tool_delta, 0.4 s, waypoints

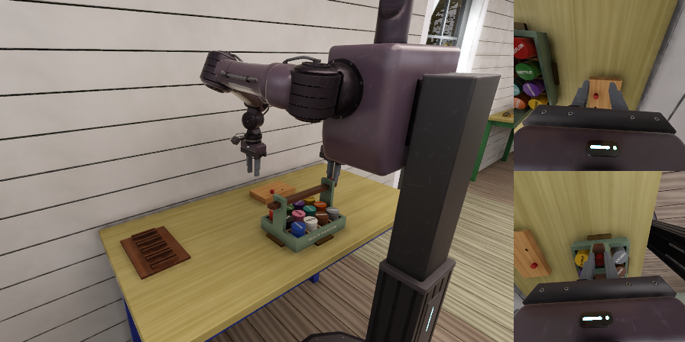R 279 416 973, -4 100 -3, 59 0 -80, 16. L -14 423 1066, 0 100 0, -60 0 80, 36. Base. Camera 575, 0 37 93, 100 0 0

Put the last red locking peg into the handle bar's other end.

R500501497500500500484 L500500500 B500500500
